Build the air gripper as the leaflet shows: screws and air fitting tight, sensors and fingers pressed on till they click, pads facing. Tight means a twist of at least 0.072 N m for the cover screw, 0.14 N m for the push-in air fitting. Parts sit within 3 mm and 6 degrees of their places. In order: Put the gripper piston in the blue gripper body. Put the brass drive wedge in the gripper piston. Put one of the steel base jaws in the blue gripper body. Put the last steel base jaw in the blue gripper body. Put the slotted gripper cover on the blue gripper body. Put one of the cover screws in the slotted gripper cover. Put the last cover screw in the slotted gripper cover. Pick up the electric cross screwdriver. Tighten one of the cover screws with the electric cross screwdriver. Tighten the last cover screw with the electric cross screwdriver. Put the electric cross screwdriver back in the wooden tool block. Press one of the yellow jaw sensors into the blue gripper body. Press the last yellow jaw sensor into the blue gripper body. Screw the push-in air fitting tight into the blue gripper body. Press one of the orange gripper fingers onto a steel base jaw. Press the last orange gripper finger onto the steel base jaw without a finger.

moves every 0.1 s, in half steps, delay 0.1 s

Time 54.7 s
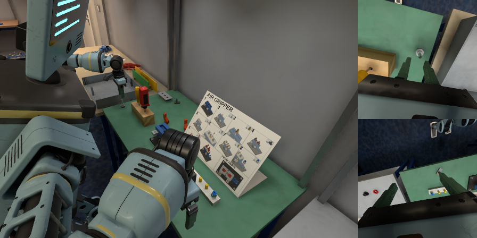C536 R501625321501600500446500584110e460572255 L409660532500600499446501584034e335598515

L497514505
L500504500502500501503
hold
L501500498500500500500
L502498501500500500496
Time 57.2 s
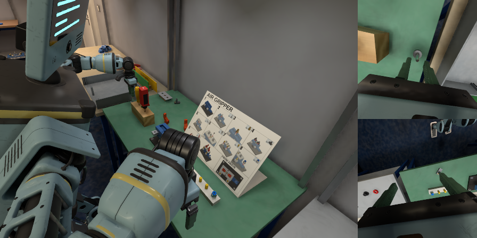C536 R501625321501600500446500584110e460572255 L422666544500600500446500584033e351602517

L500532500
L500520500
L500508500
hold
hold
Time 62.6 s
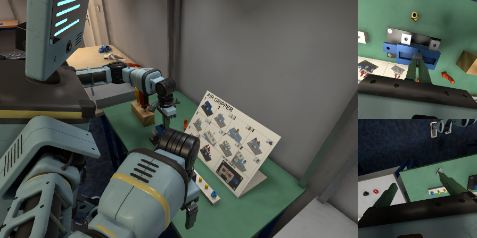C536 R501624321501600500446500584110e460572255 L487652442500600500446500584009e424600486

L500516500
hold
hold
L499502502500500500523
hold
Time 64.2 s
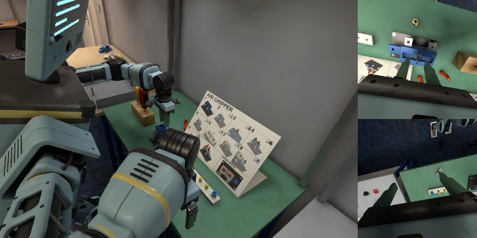C536 R501624321501600500446500584110e460572255 L484644438500600500446501584037e424596486

L446580431
L456576442
L467566456498500499503e503534488
L481548474
L490532489500500500497
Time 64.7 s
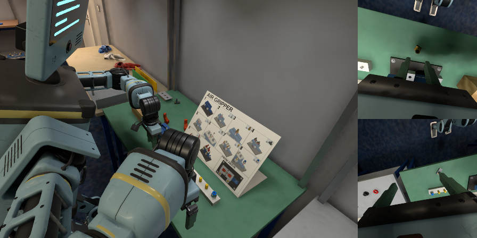C536 R501625321501600500446500584110e460572255 L471664421500600500446500584040e425608483

L495516496
hold
hold
hold
hold
L499512502
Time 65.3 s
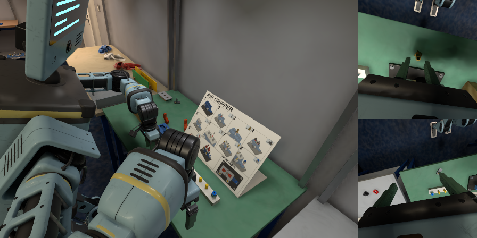C536 R501624321501600500446500584110e460572255 L470668420500600500446500584037e425610482

L497524503
L497534501
L500536500
L500530500
L500518500
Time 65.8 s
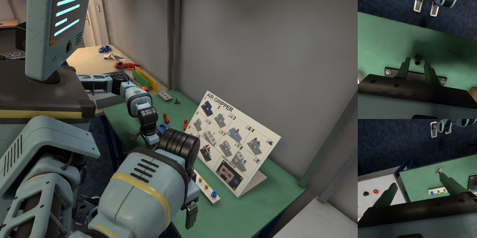C536 R501625321501600500446500584110e460572255 L469675420500600500446500584037e425614482

L498510499
hold
L500500500
L502498501500500500464
hold
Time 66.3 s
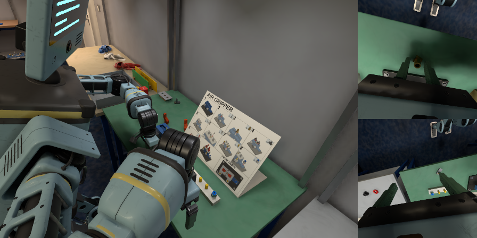C536 R501624321501600500446500584110e460572255 L469677420500600500446500584030e424615482

hold
hold
hold
hold
L500484500
L500466500500502500500
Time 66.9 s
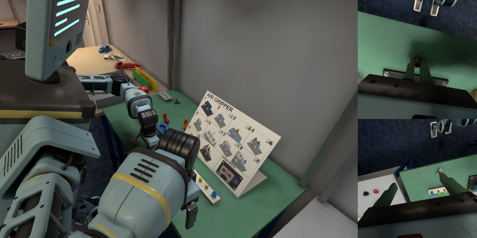C536 R501625321501600500446500584110e460572255 L469677420500600500446500584014e424615482

L504436506500508500500
L509412513500518500500e504446511
L520398524500536500500e503434512
L528400535499554502500e501438512
L536414545499570502500e498450510
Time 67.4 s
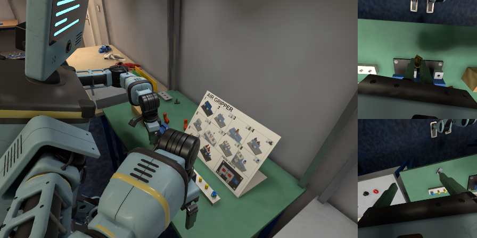C536 R501625321501600500446500584110e460572255 L472656424501600500464500593014e425604484

L543432550500580500500e497460507
L546454554501584498500e499472502
L544474553501582498500e499482502
L538490546500572500500
L532504537500558500500
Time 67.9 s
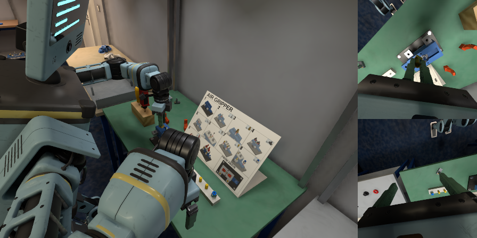C536 R501624321501600500446500584110e460572255 L484642437500600499535500594014e424594486

L520512524501540498500
L511516514501522498500
L504512506
L502504501500502500500
hold
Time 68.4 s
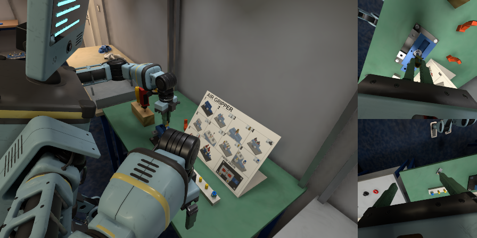C536 R501624321501600500446500584110e460572255 L487645442500600500558500581014e425596486

hold
L500508500
L500518500
L500518500
L500512500
L500506500
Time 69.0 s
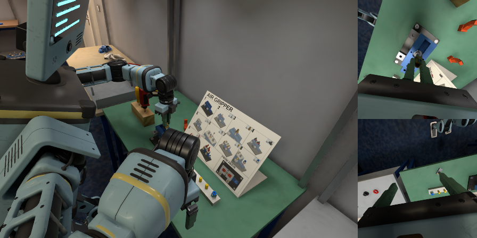C536 R501625321501600500446500584110e460572255 L488648442500600500558500581014e425598486

hold
L500500500
hold
L500502500
L500512500
L500520500
L500522500
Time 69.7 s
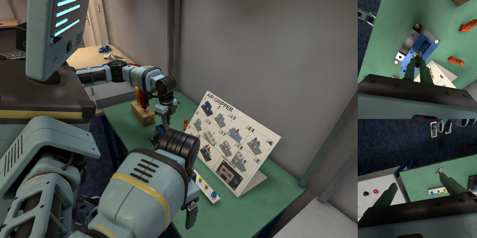C536 R501624321501600500446500584110e460572255 L487650442500600500558500581014e424599486

L500518500
L500516500
L500512500
hold
hold
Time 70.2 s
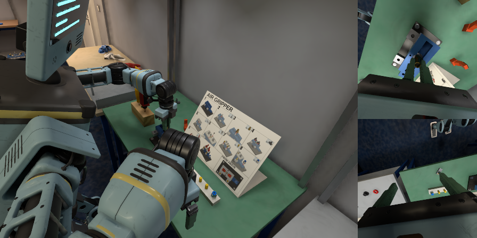C536 R501624321501600500446500584110e460572255 L487654442500600500558500581014e424601486

hold
L500504500
L500508500
L500510500
L500508500
hold
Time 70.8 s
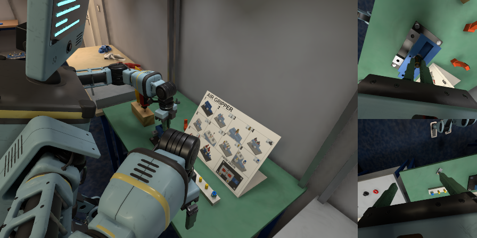C536 R501625321501600500446500584110e460572255 L487656442500600500558500581014e424602486

hold
L500500500500500500522
hold
hold
hold
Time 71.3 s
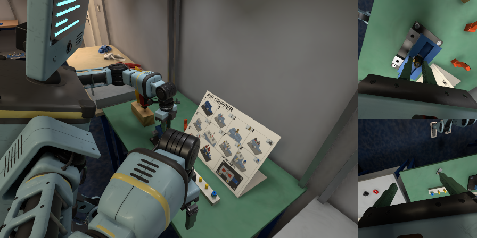C536 R501625321501600500446500584110e460572255 L487656442500600500558500581036e424602486

hold
hold
R500498509500504500495 L500482500
R501500522500512500478 L495462502e498474504
R501520545500522500500 L475438511e484462521
R500546562500532500480 L451428521500500500503e466460540
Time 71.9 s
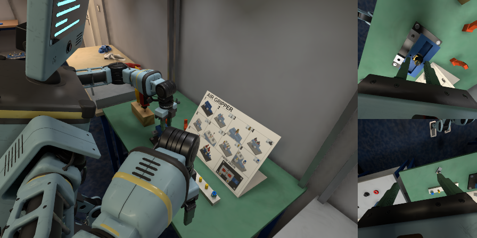C536 R501624323501600500450500586092e462574256 L487652442500600500558500581036e424600486

R500568572499536502500 L423438533
R502578573500538500482e587646555 L399456542500500500495
R502582572500538500500e568634562 L386480547
R501582571500534500484 L386496547
R499584565500532500500 L400514540
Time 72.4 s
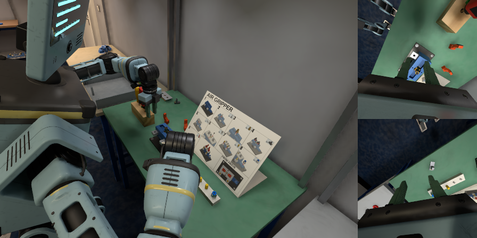C536 R502642341500600500480500598056e484604268 L466639451501600500558499582034e408594502

R499584559498530499493 L421526532
R501574547498524499500 L451530520
R502562534501518498500 L476528509
R502544519503512499500 L492516503501500503500
R500528509
